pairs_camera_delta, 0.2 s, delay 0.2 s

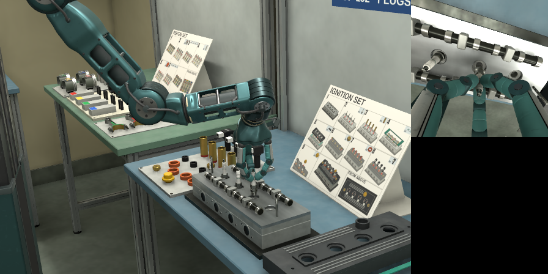R 125 98 1496, 6 95 32, 23 30 -93, 5, tips 0 -11 152, 9 5 152, -10 6 152. Base. Camera 715, -6 -94 -33

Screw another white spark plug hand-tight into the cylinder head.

position x=+1 y=+16 z=+6 rotation rx=+0.0 ry=+0.0 rz=-0.1 grip=-5 thumb thumb_x=+0 thumb_y=+10 thumb_z=-5 index index_x=-13 index_y=-8 index_z=-8 middle middle_x=+14 middle_y=-9 middle_z=-9
